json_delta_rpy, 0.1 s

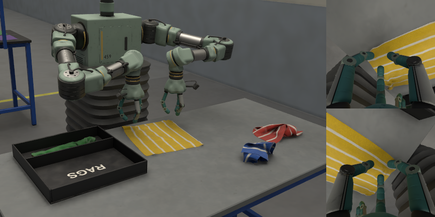R 339 -56 74, 0 0 -100, -99 13 0, 36, tips 0 -26 147, 23 13 147, -23 13 147. L 357 148 73, 0 0 -100, 100 -5 0, 35, tips 0 26 147, 22 -13 147, -22 -12 146. Base. Camera 1593 -843 655, -75 57 -34, 59 81 4

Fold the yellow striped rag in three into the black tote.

{"right": {"position": {"x": 1.5, "y": -1.4, "z": -0.3}, "rotation": {"roll": 0.0, "pitch": 0.0, "yaw": -4.0}}, "left": {"position": {"x": 3.7, "y": -0.9, "z": 0.7}, "rotation": {"roll": 0.5, "pitch": 0.1, "yaw": 2.8}}}
